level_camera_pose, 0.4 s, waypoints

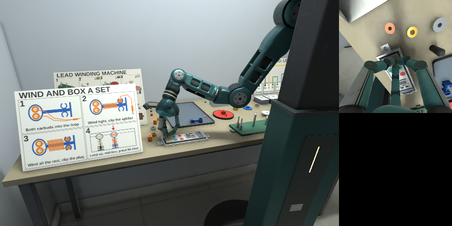R -6 425 757, 0 100 1, 60 0 80, 8, tips 0 -11 152, 11 6 152, -11 6 152. Base. Camera 468, 0 40 92, 100 -1 0
R499606439500600501560500580008t500500500i500500500m500500500 B500500500

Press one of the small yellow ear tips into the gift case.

R499607439500600501560500580000t500502499i497500499m503498499
